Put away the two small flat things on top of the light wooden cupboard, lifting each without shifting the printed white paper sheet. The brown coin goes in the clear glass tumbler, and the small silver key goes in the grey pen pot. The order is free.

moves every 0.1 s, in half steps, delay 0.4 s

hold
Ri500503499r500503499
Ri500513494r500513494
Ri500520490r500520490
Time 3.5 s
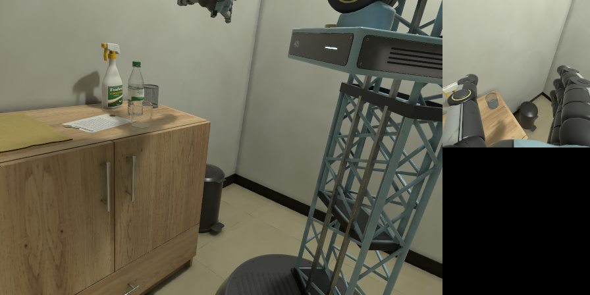C520 R485476555475520595597504525152t500408676i530590678m500590678r470590678e538352487

Ri500527483r500527483
Ri500521485r500521485
Ri500513490r500513490
R500500500i500507494r500507494
hold
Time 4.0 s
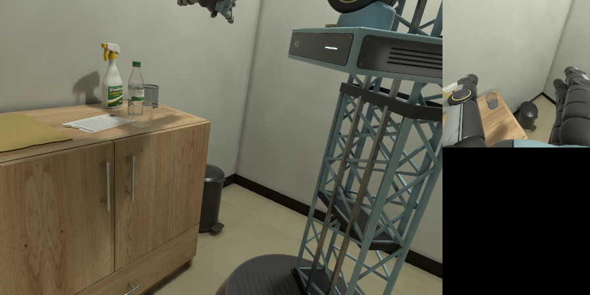C520 R485476555475520595597504525152t500408676i530606671m500590678r470606671e538352487

Ri500501499r500501499
R491506494497500502500t500504500m500497500
R477516487492500506500t500507500m500493500
R462524479487502509500t500510500m500490500
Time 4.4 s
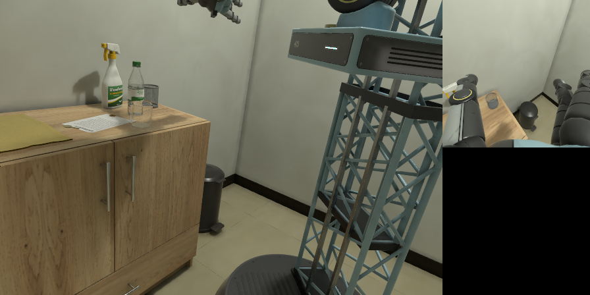C520 R485476555475520595597504525152t500407676i530624657m500590678r470624657e538352487

R455532475482504512500t500510499m500490499
R447536470476504514500t500509499m500490499
R443538468471504517500t500508500m500490500
R444538470466504518500t500507500m500490500e503502508
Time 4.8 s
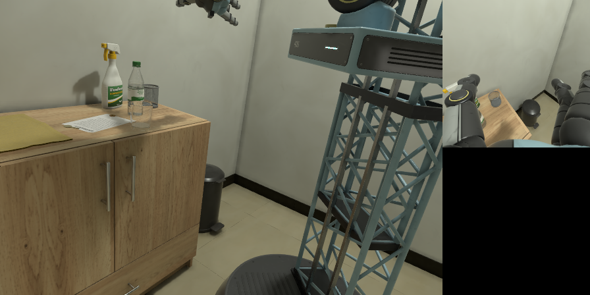C520 R481479552474524594597509524145t500415676i530625657m500582679r470625657e535353488

R447538470464506519500t500506500m500490500
R449534474464506519500t500507500m500489500
R451532473464506519500t500507500m500489500
R455530475465508516500t500508499m500489500
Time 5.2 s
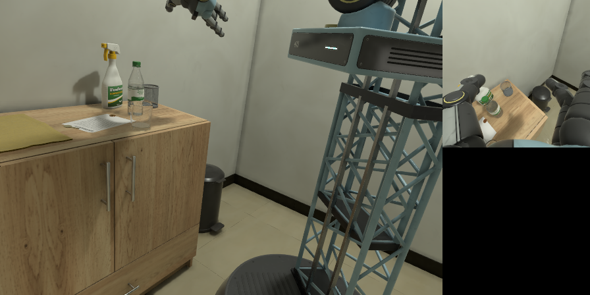C520 R471486546474537589596523518124t500424676i530625657m500571678r470625657e533354488

R457528478465510516500t500509499m500489500
R458528480465510516500t500509500m500489498
R459528477465512516500t500509500m500489492e505508523
R459528477465512516500t500509500m500489487
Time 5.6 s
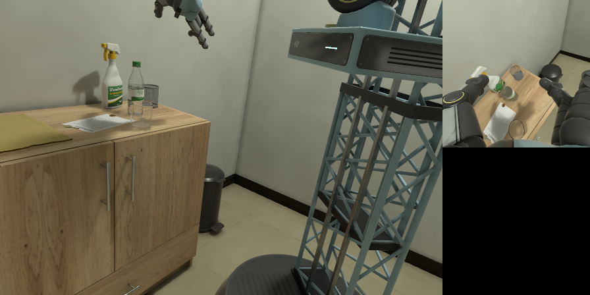C520 R460495540473555579592539504103t500432676i530625657m500558678r470625657e533354490

R461530480467514515500t500509500m500490485
R461530480467514515500t500509499m500490490
R460528479467514515500t500510494m500490495
R461528478466516513500t500511489m500490499
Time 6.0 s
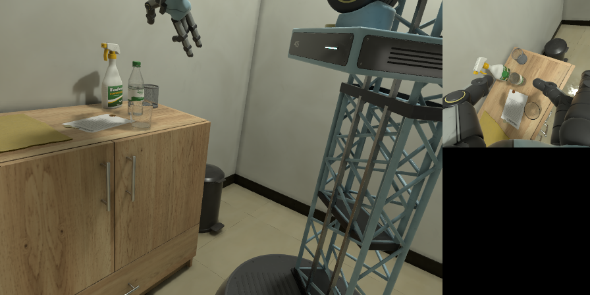C520 R451501535473570566586548485077t500442676i530625657m500542673r470625657e533356493

R462530479467518512500t500511485m500495500
R461530480467518512500t500510487m500495500e491526542
R460530479467518512500t500509492m500495500e492530546
R460532479469520511500t500507497
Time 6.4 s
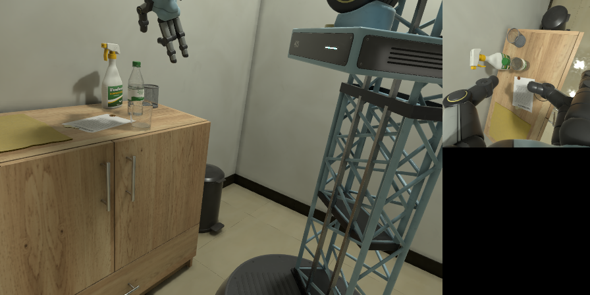C520 R442508530471581551578551463053t500454673i530625657m500529660r470625657e532359498

R459534477468520509500t500506500
R457534475468522509500t500505501
R459534477471524510500t500506501
R457536475472524509500
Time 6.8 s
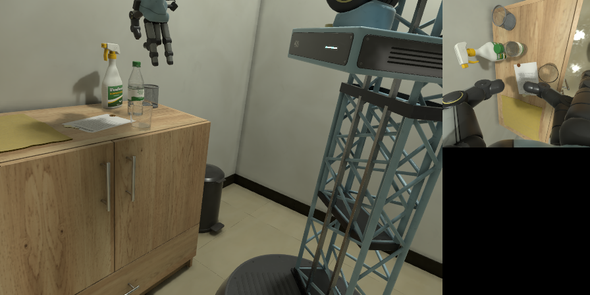C520 R432515524470589534564545438031t500468657i530625657m500522660r470625657e528366508

R452540471474526508500t500500499m500499500e474548536
R449542469477528508500t500501499i500498502m500496498r500498502
R446546466482532509500t500501500i500500499m500501500r500500499
R443548461485534510500t500501500i500500499m500499500r500500499
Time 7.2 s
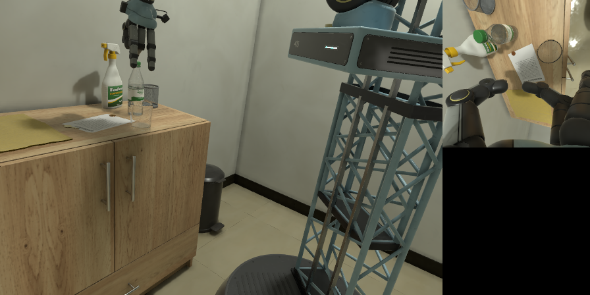C520 R424522519469593520551534421024t500473658i530625657m500521660r470625657e525372514

R442550459485534510500t500502500i500501499m500502501r500501499
R439554461484534508500
R438556460486534507500e431550476
R435562456484534505500t500501500e431558476
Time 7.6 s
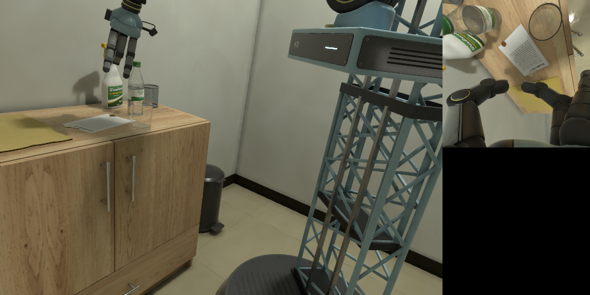C520 R413531512468594513529523407022t500475658i530623658m500520659r470623658e516382518

R433564456485532503500e432568480
R435564459486530497500e438580493
R444562465486526490500
R457560471488518486500
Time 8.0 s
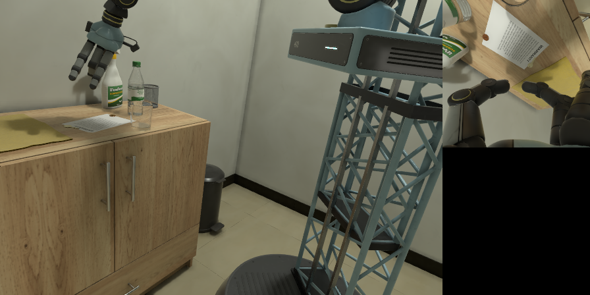C520 R398545502466594510500510401022t500476658i530625657m500521660r470625657e498395512

R472556480492512488500
R485538488496508493500
R494516494
hold
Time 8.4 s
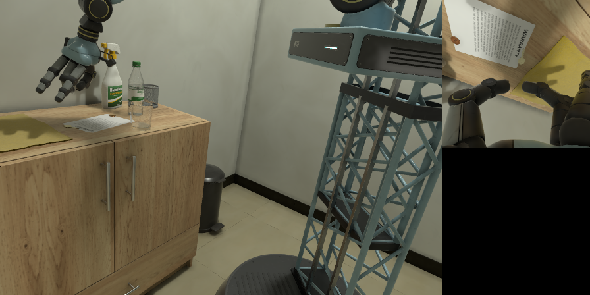C520 R387557495473596507482502402021t500476658i530625657m500521660r470625657e489409512

hold
hold
R498504501
R495524503498500489500
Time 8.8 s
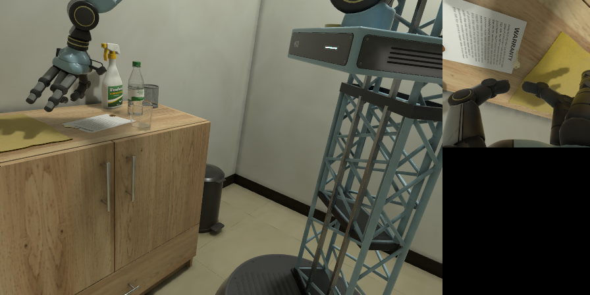C520 R384564493478597505477500403021t500476658i530625657m500521660r470625657e483420512

R493546504494500480500
R491562504491500475500
R493560504491500475500
R496550501495500482500
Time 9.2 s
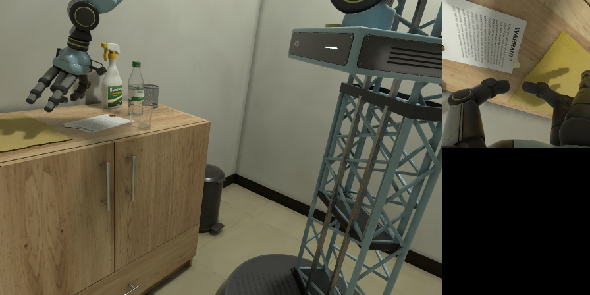C520 R384564493478597505478500403021t500476658i530625657m500521660r470625657e483420511

R497540499498500489500e487554494
R499522498
hold
R500500500500500500500
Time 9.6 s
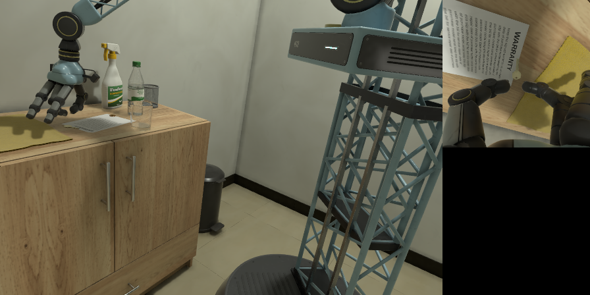C520 R383577494496600499478498403021t500476658i530625657m500521660r470625657e478438513

hold
R500500500
hold
R500502500
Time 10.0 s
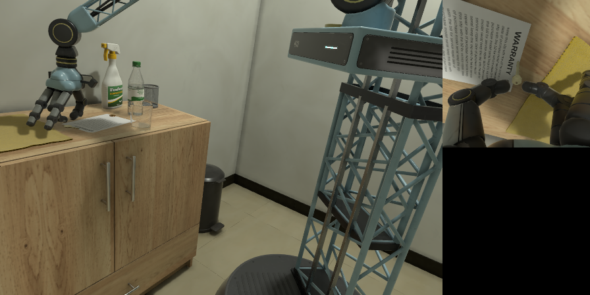C520 R382581494499600498477498403021t500476658i530625657m500521660r470625657e476445512

R497508499
R496512498
R496512498
R499510498
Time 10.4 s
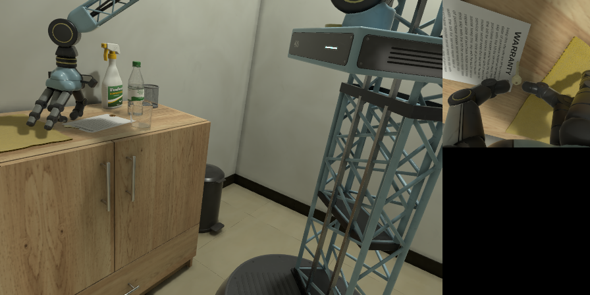C520 R382581494499600498478498403021t500476658i530625657m500521660r470625657e476445512

R500510500
R500508500
R500506500
R500504500
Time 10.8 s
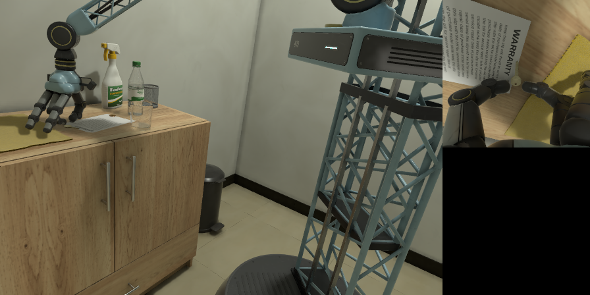C520 R382583493499600498477498403021t500476658i530625657m500521660r470625657e476447511

hold
R500502500
R500502500
R500504500
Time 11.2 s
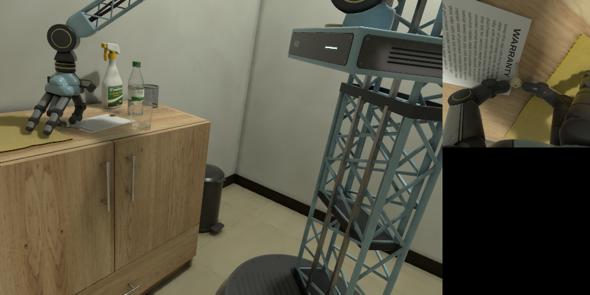C520 R382585493499600498477498403021t500476658i530625657m500521660r470625657e475449511

hold
R500502500
R500502500
hold
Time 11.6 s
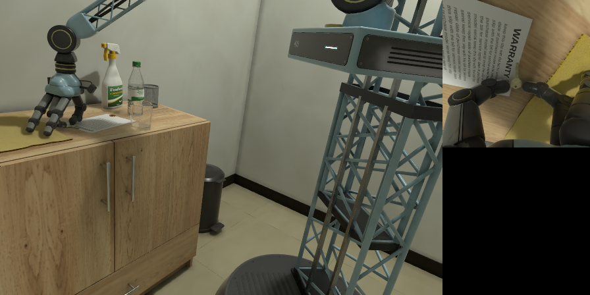C520 R382585493499600498478498403021t500476658i530625657m500521660r470625657e475449511

R500502500
R500500500
hold
hold
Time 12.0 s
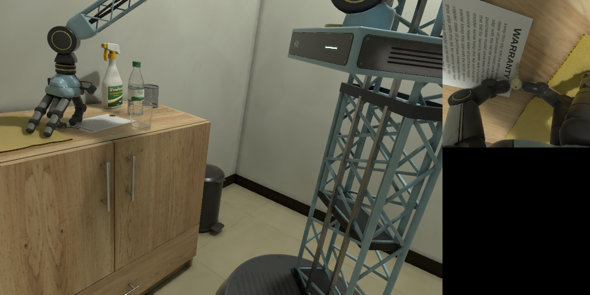C520 R382586493499600498477498403021t500476657i530625657m500521660r470625657e475450511

hold
hold
Rt500501501
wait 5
Rt500503500m500497500
Rt500505500m500495500
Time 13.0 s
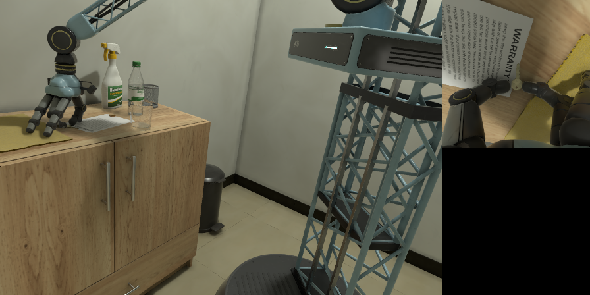C520 R382586494499600498477498403020t500477658i530625657m500521660r470625657e475450511

Rm500495500
R500498500t500504500m500496500
Rt500500499i500499501m500497498r500499501
Rt500500499i500496503r500496503
R500498500t500501499i500495505m500496498r500495505
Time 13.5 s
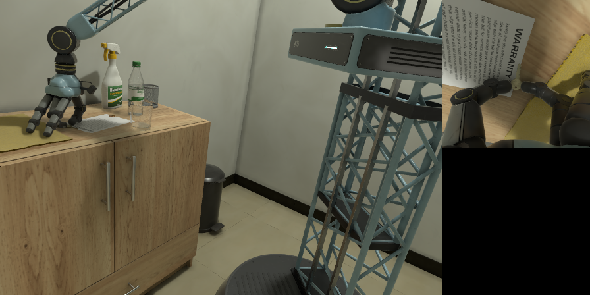C520 R382586494499600498478498403014t500480658i530625657m500518661r470625657e475450511

R500490500i500495504r500495504
R502486499
Ri500497502r500497502
R500498500
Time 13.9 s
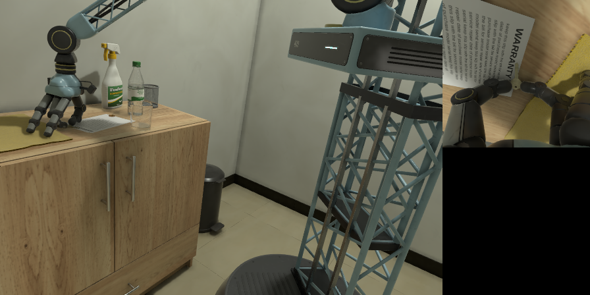C520 R382586493499600498478498403014t500480658i530622659m500517660r470622659e475449511

hold
hold
hold
R509484499501502502500i500498501m500496498r500498501
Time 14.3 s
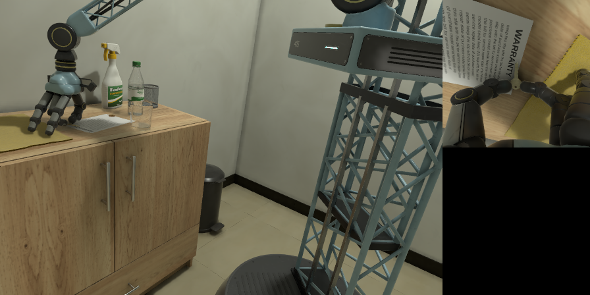C520 R382584493499600498478498403014t500480658i530618663m500517660r470618663e475448511

R520468501501504504500t500503498i500495504m500495498r500495504
R532454505502508511500i500494504r500494504
R543452507503510515500i500494504r500494504e536414526
R550448510505512518500i500494504r500494504e545402525
R557448513505514523500i500495503r500495503e544392509
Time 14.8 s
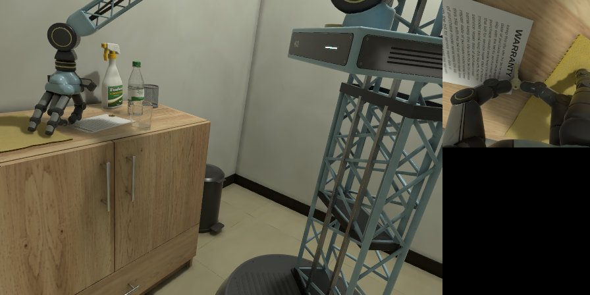C520 R382583493499600498477498403014t500480658i530617663m500517660r470617663e476446511

R559450516505516523500e539386486
R560452518504516521500e531386463
R556452520503518519500e523390444
R561450527501520516500i500499501r500499501e524398439
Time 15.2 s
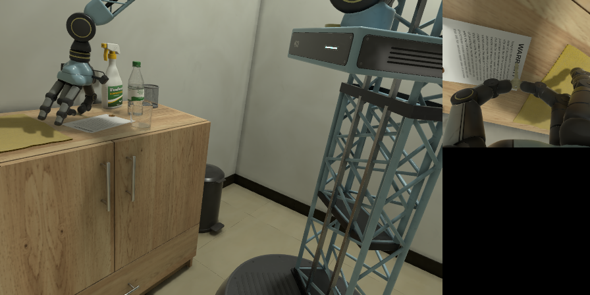C520 R390573495488599502470498405014t500480658i530610668m500517661r470610668e483428516

R566450531500522512500e525408436
R571446539497526507500e534420454
R574444547494530502500e550432489
R575446556493534500500e561442517
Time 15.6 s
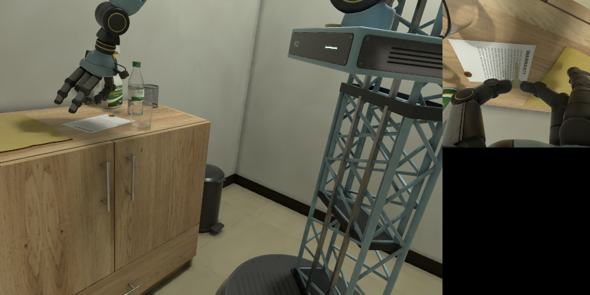C520 R402562499472596507459495409014t500480658i530606670m500517661r470606670e490403509

R576450560493534500500e568450530
R571452564494534499500e571456535
R570454569494536499500e573462538
R567458576493536500500
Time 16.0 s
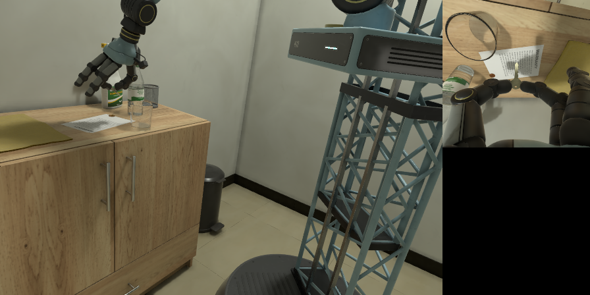C520 R417551507467594511443490418014t500480658i530606671m500517661r470606671e497385498

R563460581493536500500
R558464584494536502500
R554468589495536503500
R547474593495534503500
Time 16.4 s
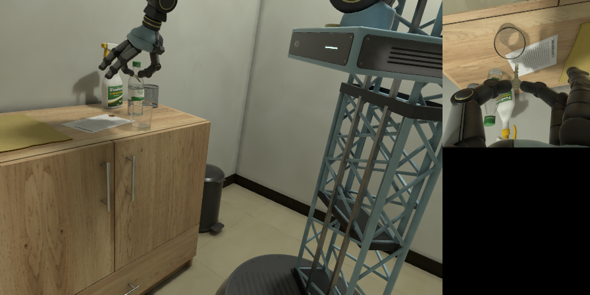C520 R434539523471594515422486439014t500480658i530606671m500517661r470606671e516373506

R541478598497534502500e554500541
R534482602498532504500
R525488603498530504500
R516496607499530506500
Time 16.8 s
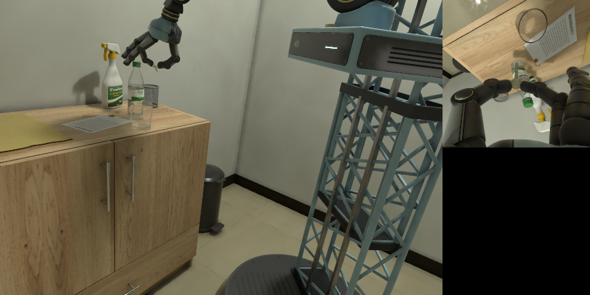C520 R445532539473594518410482459014t500480658i530606671m500517661r470605671e526370511

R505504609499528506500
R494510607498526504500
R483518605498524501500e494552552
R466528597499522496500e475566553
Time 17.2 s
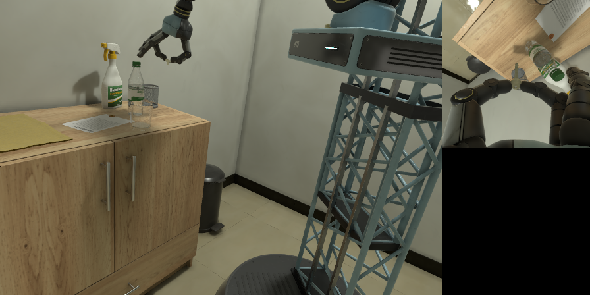C520 R453528561475594522404479483014t500480658i530606671m500517661r470605671e536371520

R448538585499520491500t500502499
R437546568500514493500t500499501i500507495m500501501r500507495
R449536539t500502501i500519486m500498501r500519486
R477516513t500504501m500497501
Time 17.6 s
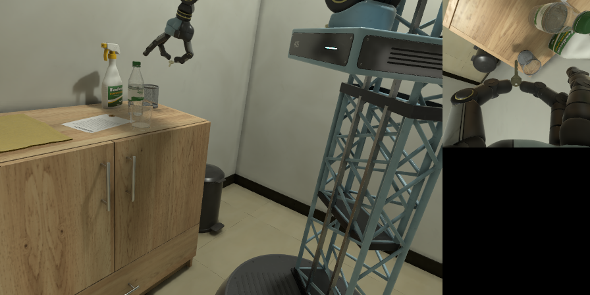C520 R452530584478594525403476503010t500481657i530605671m500514659r470605671e537380531

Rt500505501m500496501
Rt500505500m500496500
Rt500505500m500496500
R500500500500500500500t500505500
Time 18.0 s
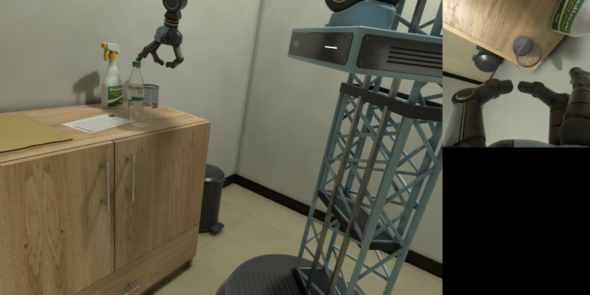C520 R440539599485596525403482513006t500483658i530618662m500512660r470618662e528397540

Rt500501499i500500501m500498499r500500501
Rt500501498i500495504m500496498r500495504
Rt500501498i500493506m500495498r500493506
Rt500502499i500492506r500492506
